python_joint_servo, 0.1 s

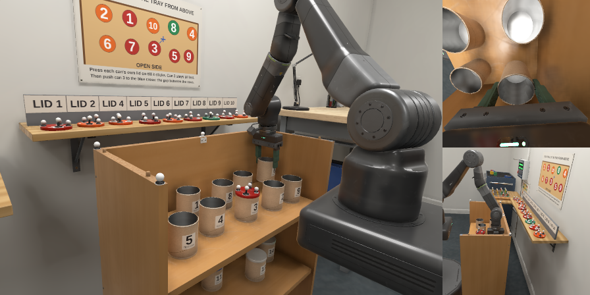R joints 21 52 92 -10 34 81, 494 -257 114, 0 -11 -99, 100 -5 0, 70. Torso joints 386. Base. Camera -37 589 390, 66 -72 -22, -73 -68 4
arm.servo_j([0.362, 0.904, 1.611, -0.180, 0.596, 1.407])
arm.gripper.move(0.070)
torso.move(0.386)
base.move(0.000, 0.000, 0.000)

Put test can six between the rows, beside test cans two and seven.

arm.servo_j([0.312, 0.791, 1.711, -0.177, 0.618, 1.453])
arm.gripper.move(0.063)
